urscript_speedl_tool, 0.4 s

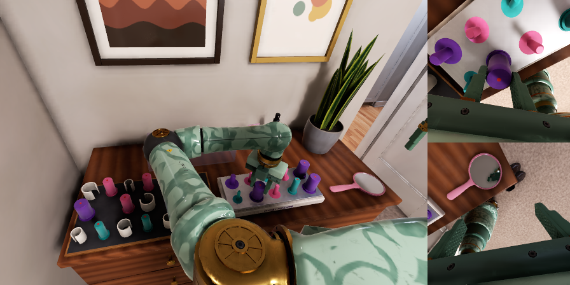R 684 388 483, 0 100 0, 99 0 -10, 110. L 182 545 437, 0 100 0, 83 0 -55, 37. Base. Camera 638, 4 64 77, 100 -6 0

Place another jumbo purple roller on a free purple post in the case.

speedl(in_tool([0.000, 0.000, 0.000, 0.00, 0.00, 0.00]), a=5) # right
rq_move(0) # right
speedl(in_tool([0.000, 0.000, 0.000, 0.00, 0.00, 0.00]), a=5) # left
rq_move(139) # left
set_base([0.000, 0.000, 0.000])
